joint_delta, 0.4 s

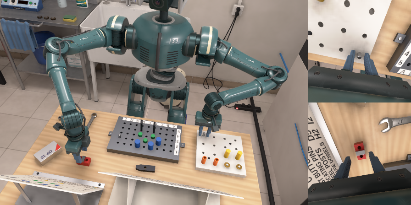R joints 102 33 -125 76 -72 66 -54, 552 -239 45, 0 0 -100, -100 0 0, 49. L joints 64 71 -84 133 -109 82 -116, 311 264 16, 0 0 -100, 2 -100 0, 25. Torso joints 420. Base. Camera 1059 107 874, -72 -9 -68, -16 99 5

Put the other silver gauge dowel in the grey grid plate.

L500500500500500500500475
